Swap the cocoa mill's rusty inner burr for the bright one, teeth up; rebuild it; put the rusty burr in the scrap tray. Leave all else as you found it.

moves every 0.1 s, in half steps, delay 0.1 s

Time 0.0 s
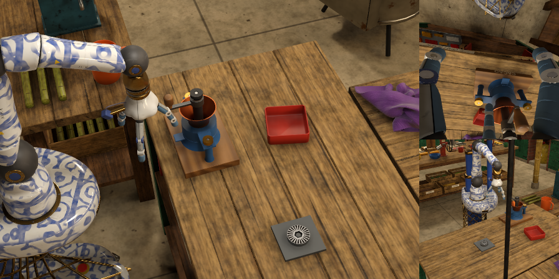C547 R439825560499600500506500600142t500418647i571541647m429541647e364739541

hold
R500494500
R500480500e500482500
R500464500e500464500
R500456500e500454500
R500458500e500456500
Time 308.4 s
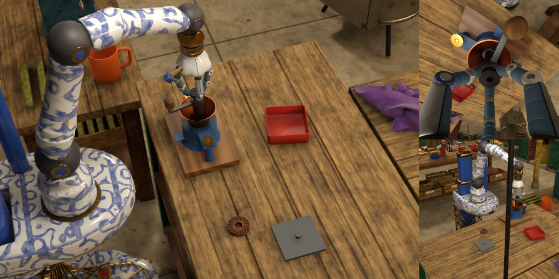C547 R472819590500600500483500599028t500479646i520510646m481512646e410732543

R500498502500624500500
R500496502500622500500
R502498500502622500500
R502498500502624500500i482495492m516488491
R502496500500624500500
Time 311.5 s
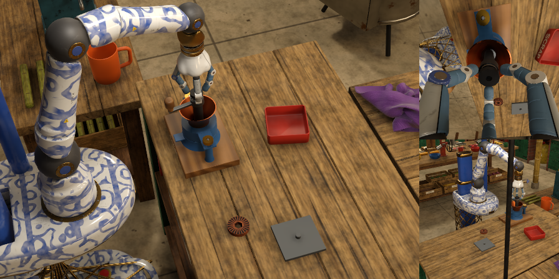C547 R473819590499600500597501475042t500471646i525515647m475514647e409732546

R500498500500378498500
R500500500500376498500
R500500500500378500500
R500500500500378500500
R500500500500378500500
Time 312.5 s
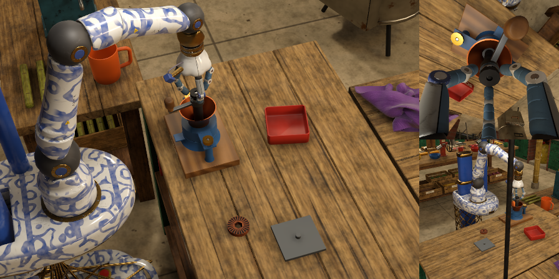C547 R472819590500600500460500592042t500471646i525515647m475514647e410732543

R500500500498378500500t500505500i495497500m505498500
R500500500500376498500
R500500500500376498500t500505500i496498500m504497500
R500500498500394500500t500501499i496497498m502498499
R500500500500478500500t500506497i490494495m510495495
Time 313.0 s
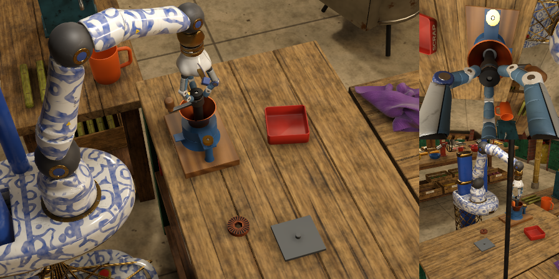C547 R472819590500600500400500505032t500476647i520512647m478511647e411733542

R500500500500566500500t500511495i484490491m518493491
R500498500500612500500t500513495i482489491m520491490
R500498500500622502500t500511496i484492492m516492492
R500498498500624500500t500512495i482491491m517491491
R500498498500624500500
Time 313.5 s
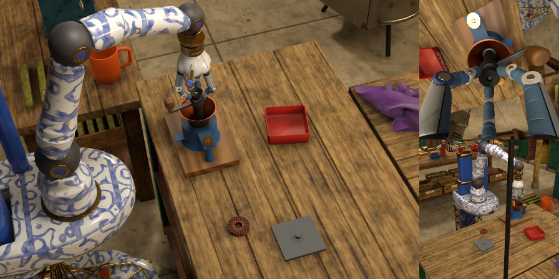C547 R473819590499600500425499566029t500478645i520511646m481511646e411733543

R500498500500624500500
R500498500500624502500
R500498500500622502500
R500498500500622500500
R500498500500622500500i481492491
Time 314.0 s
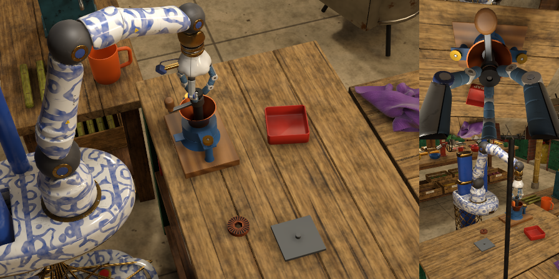C547 R472819590499600500527501596028t500478645i520511646m481511646e410733544

R500498500502622500500
R500498500502622500500
R500498500500624500500
R502498500500624500500
R502498500500622500500
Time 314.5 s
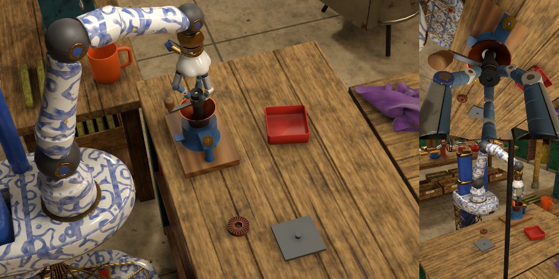C547 R472819590499600500599501517028t500478646i520511646m481511646e409732545

R502498500500622500500
R502498500500624500500
R502498500500624500500
R502498500500622500500
R502498500500622500500
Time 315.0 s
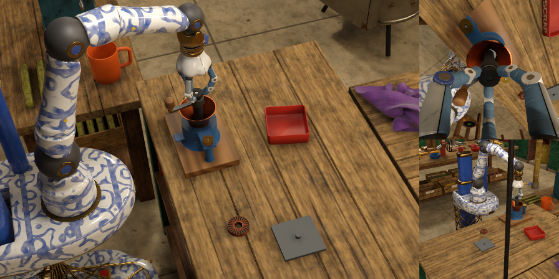C547 R472819590499600500558500419028t500478646i519511646m480510646e408732547

R502496500500622500500t500509496i486494493m514494494
R502496500500624500500t500503499i495498498m505498498
R502498500500608500500t500499500i501500500m500501500
R501498498500524500500t500499500i501500500m499500500
R500498498500432500500t500498500i501501500m499500500
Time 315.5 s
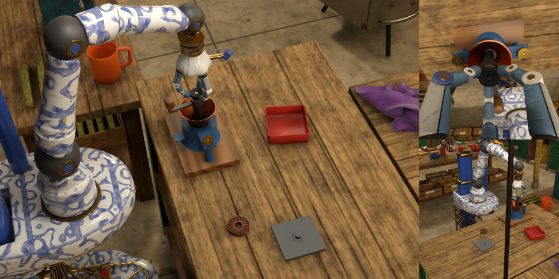C547 R472819590499600500463500407032t500476646i521511646m479512646e408732548

R500498498500386498500t500498500i502501500m499501500
R500500500500378498500t500497500i503501500m499502499
R500500500500378500500t500498500
R500500500500378500500i501501500
R500500500500376500500i501501500m499501500
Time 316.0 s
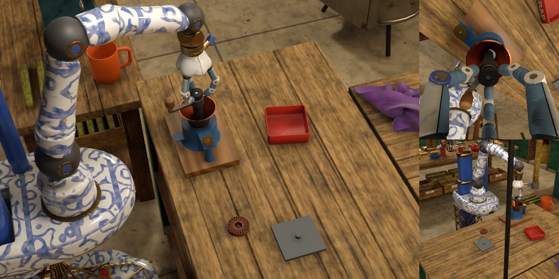C547 R473819590500600500560500420038t500473646i523513646m477513646e408732547

R500500500500378500500t500499500i501501500m499501501
R500500500500378500500m499501501
R500500500500378500500i501501500
R500500498500376500500
R500500500500378498500t500499500
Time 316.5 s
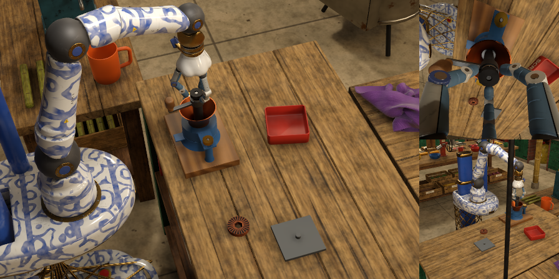C547 R472819590499600500598501519041t500472646i525514647m475514646e409732546

R500498500500378498500t500499501
R500498500500378500500
R500500500500378500500
R500500500500378500500
R500500500500378498500
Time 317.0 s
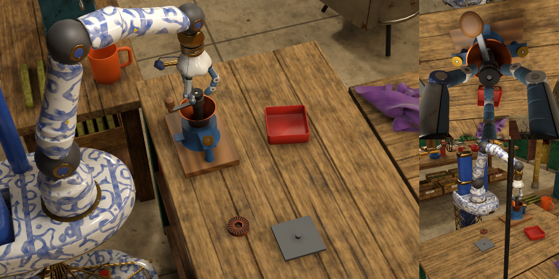C547 R472819590499600501526500597042t500471647i525514647m475514646e410732544

R500500500500376498500
R500500498500378498500
R500500500498378500500
R500500500500378500500e510502489
R500500500500378500500t500504500i498499500m502499500
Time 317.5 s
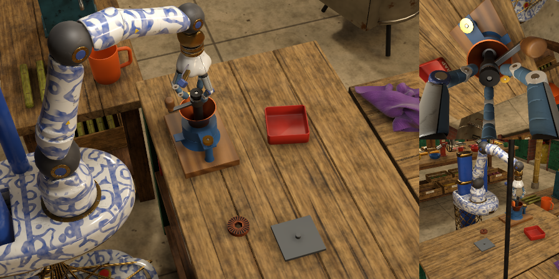C547 R472819590499600500424499565042t500471647i525514647m475514646e411732543

R500498498500378498500t500506500i496498500m504498500
R500498500500386498500t500506500i496498500m504498500
R500500500500426500500t500504500i496498500m504498500
Rt500504499i496498499m504498499
R500500500500496500500t500509496i490494495m511494495
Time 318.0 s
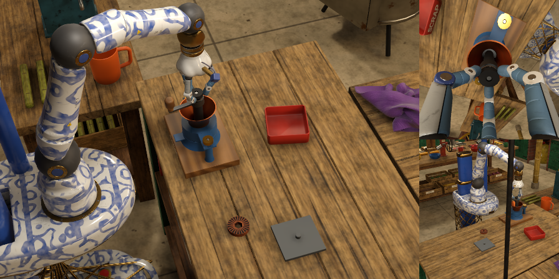C547 R472819590499600500402499483032t500477647i521512647m479512647e412733541

Rt500515493i484490491m517490491
R500500500500508500500t500515493i483490491m518490491
R500498500500550500500m518490491
R500498500500594500500
R498498500500616500500i483492492m517489491
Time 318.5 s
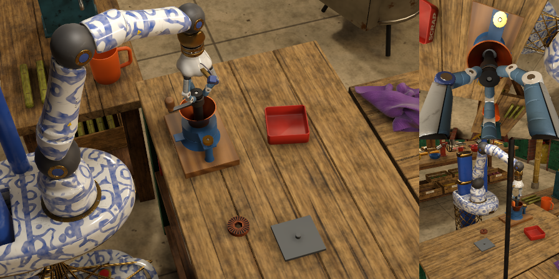C547 R473819590499600500400499506028t500479646i520510645m481512646e412733541

R500498500500622500500m516488491
R500498500500622500500
R500498500500622500500
R500498502500622502500
R500498502500622502500
